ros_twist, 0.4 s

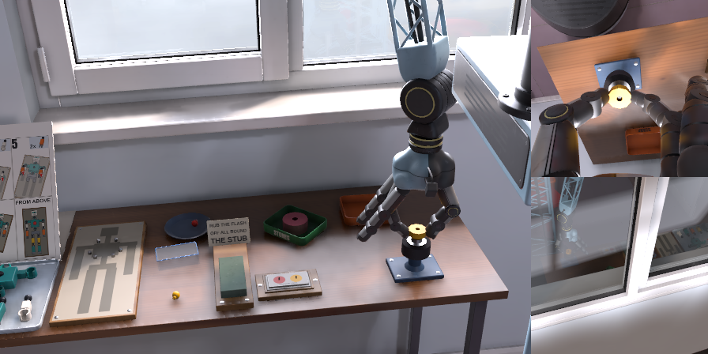R 405 205 103, 0 1 -100, 10 99 1, 27, tips 0 -26 175, 30 106 172, 0 24 177, -30 106 172. Camera -672 470 824, 87 2 -48, 0 -100 -4

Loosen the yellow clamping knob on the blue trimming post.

twist: {linear: {x: -0.001, y: -0.001, z: 0.001}, angular: {x: 0.01, y: -0.01, z: 1.99}}
gripper: {position: 0.012}
thumb: {thumb_x: 0.000, thumb_y: 0.000, thumb_z: 0.000}
index: {index_x: 0.000, index_y: 0.000, index_z: 0.000}
middle: {middle_x: 0.000, middle_y: 0.000, middle_z: 0.000}
ring: {ring_x: 0.000, ring_y: 0.000, ring_z: 0.000}
